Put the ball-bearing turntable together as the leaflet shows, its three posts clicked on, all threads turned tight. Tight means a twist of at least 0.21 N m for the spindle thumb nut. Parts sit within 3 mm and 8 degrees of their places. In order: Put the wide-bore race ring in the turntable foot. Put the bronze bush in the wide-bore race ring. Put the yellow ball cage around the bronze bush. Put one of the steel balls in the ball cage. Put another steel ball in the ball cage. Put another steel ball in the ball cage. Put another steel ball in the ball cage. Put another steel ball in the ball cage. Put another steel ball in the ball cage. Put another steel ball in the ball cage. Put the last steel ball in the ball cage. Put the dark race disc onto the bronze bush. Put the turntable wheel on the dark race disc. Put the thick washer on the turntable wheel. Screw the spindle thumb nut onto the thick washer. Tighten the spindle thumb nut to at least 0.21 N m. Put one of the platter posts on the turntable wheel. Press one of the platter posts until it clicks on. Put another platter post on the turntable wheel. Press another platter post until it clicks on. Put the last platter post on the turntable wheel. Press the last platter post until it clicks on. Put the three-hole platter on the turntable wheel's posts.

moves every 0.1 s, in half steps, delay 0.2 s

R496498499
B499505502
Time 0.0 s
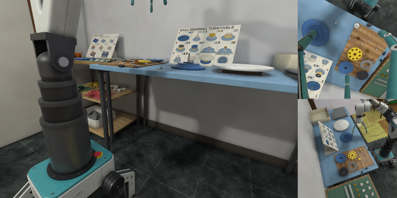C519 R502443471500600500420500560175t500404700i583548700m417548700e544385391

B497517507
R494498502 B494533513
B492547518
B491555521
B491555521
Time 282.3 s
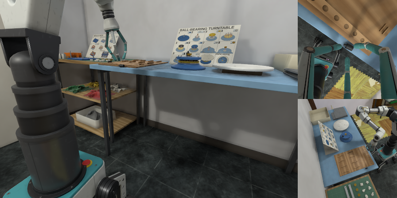C519 R459512461518598507591486462037t500476700i522513700m477513700e529417424

R504522499m501499500
R506534500e506518498
R507538502
R505534503
R502530501
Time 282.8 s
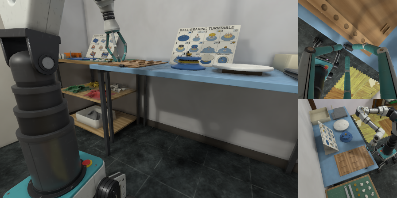C519 R460515461518598507591486462032t500478700i519511700m480511699e529419424

R502524501
R500514500
hold
hold
hold
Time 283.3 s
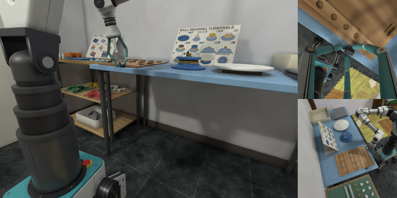C519 R461521462518598507591486462032t500478700i519511700m480511699e529422425

Rt500503500i495497501m505497501
hold
Rt500502500m505497500
Ri493497500m507496499
Ri493497499
hold
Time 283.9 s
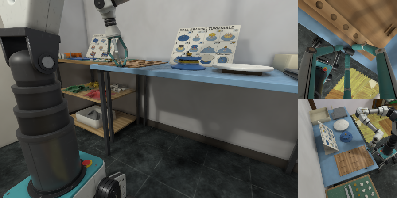C519 R461520462519598508591486461026t500480700i518510701m485508700e529422425

hold
Rm503499500
Rm505499499
Rm506498499
Rm507498498
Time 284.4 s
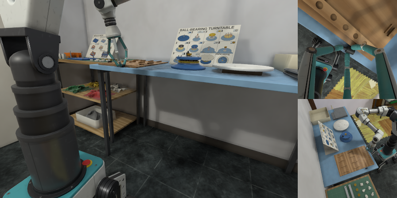C519 R461520462519598508591486461021t500480700i516509701m489506700e529422425

hold
Rm506499497
hold
Rt500500499m505500498
Rm503501499e513530494
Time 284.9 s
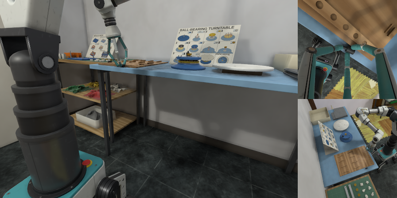C519 R461520462519598508591486461020t500480700i516509701m491505699e529422425

Rm502502500e517554493
Rt500500501m501503501e519566493
Rm501504502
R498502499500500500500
Rm502502501
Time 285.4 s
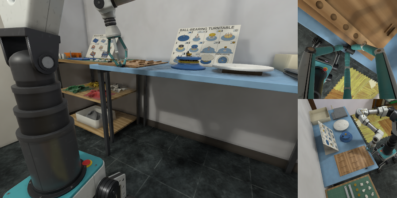C519 R461520462519598508591486461021t500480699i516509701m491506699e531427424

Rm503499499
R498498499m504498498
Rm503498498
Rm502498498
Rm503498498
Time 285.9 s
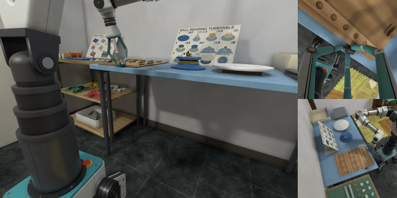C519 R461520462519598508591486461021t500480700i516509701m490506700e531430424

Ri495497500
Rt500501499i494497499m505499498
R498490499m505500498
R498478499m506501499
R498470501t500502499m507502500
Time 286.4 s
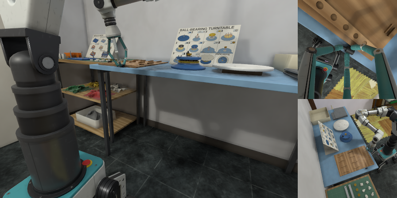C519 R461520462518598508591486461020t500480700i515509702m490505699e531430424

R498468501
R498478499i494497499m507501500
R498486499t500500501m504499499
Rt500499501i498499500m497499500
Rm495499500
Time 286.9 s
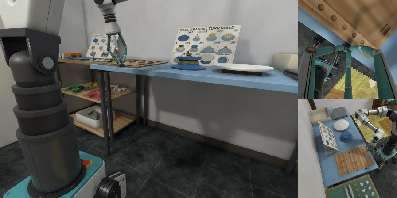C519 R461516462518598508591486461013t500481698i510506700m496507699e531428424

Rm495499500
Rm497500500
hold
hold
hold
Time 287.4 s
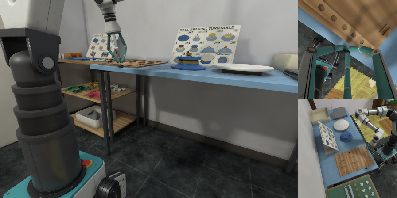C519 R461515462518598508591486461014t500481699i508505701m491505699e531427424

hold
hold
hold
hold
hold
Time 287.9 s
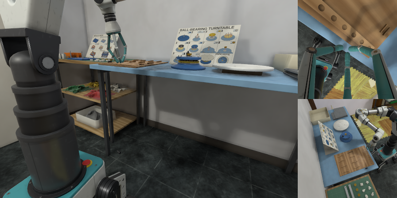C519 R461515462518598508591486461014t500481699i508505701m491506699e531427424

hold
hold
hold
hold
hold
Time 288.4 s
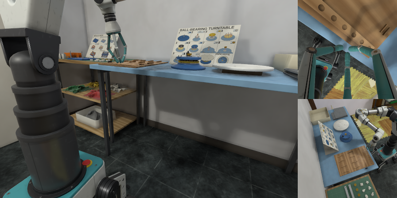C519 R461515462518598508591486461014t500481699i508505701m491506699e531427424

hold
hold
hold
hold
hold
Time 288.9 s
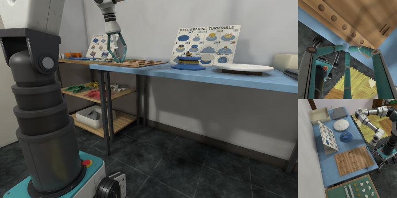C519 R461515462518598508591486461014t500481699i508505701m491506699e531427424

hold
B499504497
B496512492
B492524484
B488536476
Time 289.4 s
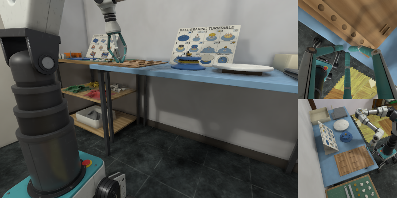C519 R461515462518598507591486461014t500481699i508505701m491506699e531427423

B484546469
B482554463
B480559459
B479563456
B479565454
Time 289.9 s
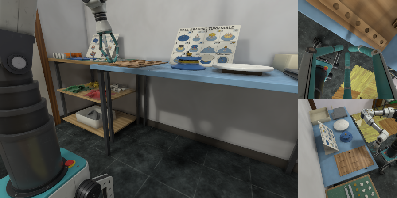C519 R448515459519598506586486452014t500481699i508505701m491506699e515427416

B479565454
B480562456
B481558460
B483551465
B486542471
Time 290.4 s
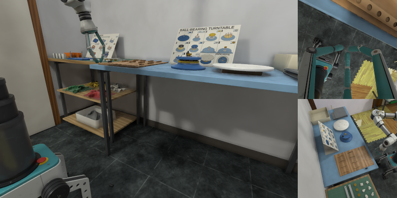C519 R429515456520598502578486439014t500481699i508505701m491506699e489427402

B489532477
B493521485
B496510493
hold
hold
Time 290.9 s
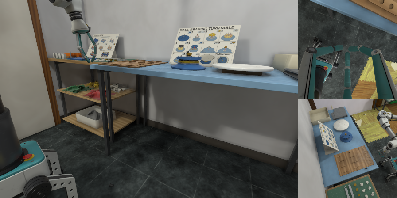C519 R419515456520598500572485432014t500481699i508505701m491506699e473428395

hold
hold
hold
R495514495500522500500t500503500i506503499m495503500 B500500500
R497534488500548500500t500497500i511506499m490505500
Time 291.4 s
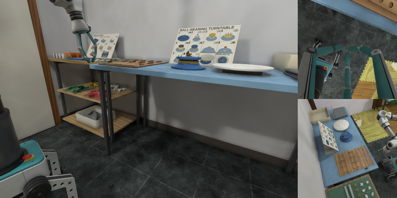C519 R420515455520598501572486432014t500481699i508505701m491506699e472428394

R500558477501580502500m491505500
R502574468501602502500
R500584465499616502500
R502588462499622502500
R502590462499624502500e514568467
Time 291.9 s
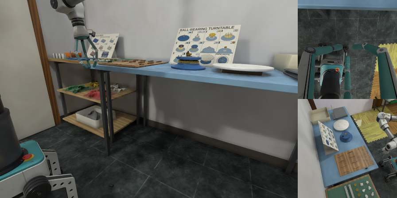C519 R420524451517598493539487409031t500478699i519511700m481511699e472433395

R504590463501624502500e515568456
R507590465501624502500e517568448
R509590464501626502500e518570437
R509590466502626501500e516570429
R512590468502626501500e515570421
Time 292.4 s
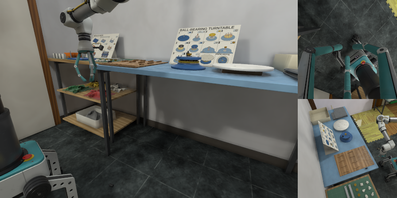C519 R420542444505598483459486410032t500478699i519511700m481511699e474447390

R512590470504626501500e512568416
R514590469504626501500
R517590470504626501500
R517590470504624499500
R515590473504624499500
